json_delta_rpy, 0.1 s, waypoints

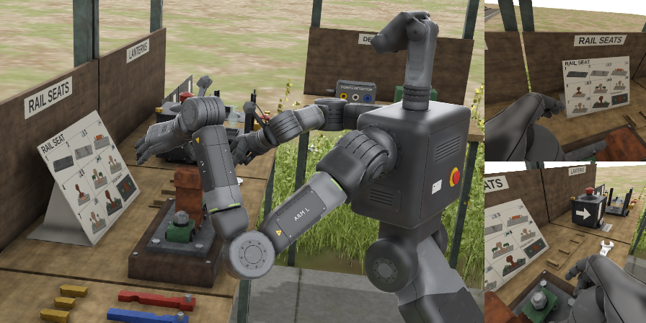R 469 135 217, 42 47 -77, 75 -67 0, 47, tips 15 4 124, 15 89 126, 6 44 74, -10 40 66, -21 39 59. L 418 404 319, 32 -56 -77, -87 -50 0, 96, tips 15 12 123, 21 -106 124, 4 -106 125, -13 -107 122, -28 -104 102. Base. Camera -615 1465 794, 58 -75 -31, -78 -62 6

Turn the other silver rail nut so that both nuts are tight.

{"done": true}
